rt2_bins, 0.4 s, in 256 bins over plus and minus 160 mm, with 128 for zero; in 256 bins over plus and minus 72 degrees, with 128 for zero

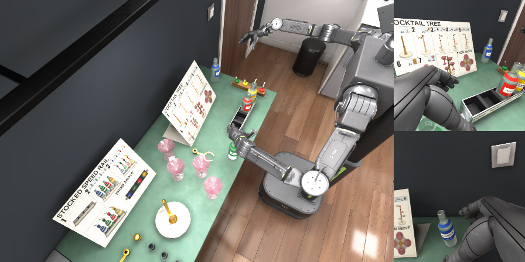R 663 -265 272, 13 76 -64, 98 -17 0, 81, tips 13 -11 103, 18 88 105, 3 90 105, -10 90 102, -23 85 87. L 454 279 199, -12 -73 -68, -99 15 1, 81, tips 13 11 103, 17 -89 104, 3 -90 105, -10 -90 102, -23 -85 87. Base. Camera 303 946 1205, 29 -46 -84, -87 -49 -3

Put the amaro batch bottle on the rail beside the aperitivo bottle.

0 128 128 128 128 128 128 0 128 128 128 128 128 128 128 128 128 128 128 128 128 128 128 136 180 97 128 128 120 0 128 128 128 128 128 128 128 128 128 128 128 128 128 128 128 128 128 128
